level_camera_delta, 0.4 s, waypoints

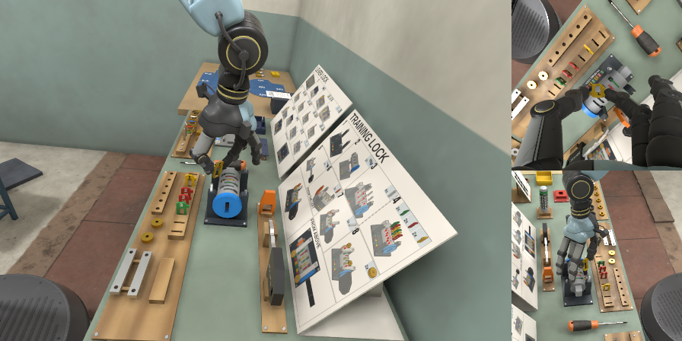R -44 357 566, -11 98 18, 75 -4 66, 24, tips 0 -25 176, 30 97 176, 0 22 177, -30 95 176. Camera 487, 7 54 84, 99 -12 0

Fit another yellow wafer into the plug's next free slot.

R524494474506568502485t500511496i500500500m500483494r500500500
